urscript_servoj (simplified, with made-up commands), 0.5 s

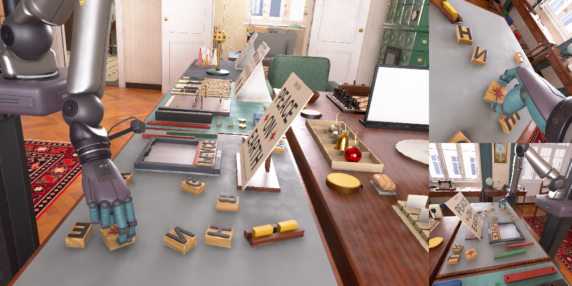R joints 27 53 -24 116 -23 -24 40, 385 -342 26, 0 0 -100, 63 -78 0, 47, tips 15 16 124, 23 78 125, 6 78 125, -10 40 64, -21 39 57. Torso joints 728. Base. Camera 579 -901 434, -3 93 -36, 100 5 5
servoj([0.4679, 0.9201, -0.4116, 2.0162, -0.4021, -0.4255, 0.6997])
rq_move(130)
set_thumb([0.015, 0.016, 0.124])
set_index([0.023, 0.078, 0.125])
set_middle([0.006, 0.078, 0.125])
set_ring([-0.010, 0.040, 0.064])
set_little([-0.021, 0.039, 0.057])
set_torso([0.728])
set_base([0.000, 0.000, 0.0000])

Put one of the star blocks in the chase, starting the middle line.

servoj([0.2811, 0.7940, -0.5097, 2.0908, -0.2252, -0.2742, 0.7312])
rq_move(171)
set_thumb([0.016, 0.028, 0.123])
set_index([0.023, 0.071, 0.125])
set_middle([0.006, 0.072, 0.124])
set_ring([-0.010, 0.040, 0.059])
set_little([-0.021, 0.039, 0.054])
